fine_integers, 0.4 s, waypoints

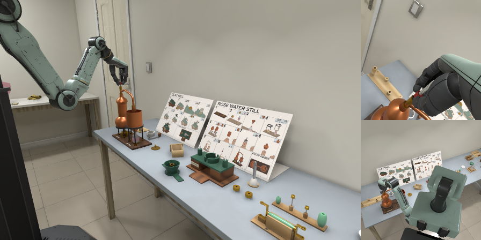R 322 492 363, 3 12 -99, 49 86 12, 7, tips 19 41 148, 31 67 150, 8 66 150, -13 52 68. Base. Camera 809 -779 486, -9 96 -27, 100 9 -1
32233,49210,36326,-8003,-30316,-1957,662,1891,4071,14818,3091,6722,14985,759,6564,15011,-1340,5205,6788,0,0,0

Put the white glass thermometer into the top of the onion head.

32246,49283,35468,-8006,-30320,-1971,0,1839,4716,14731,3027,6447,14900,745,6261,14888,-1336,5160,6731,-17,-1,-4
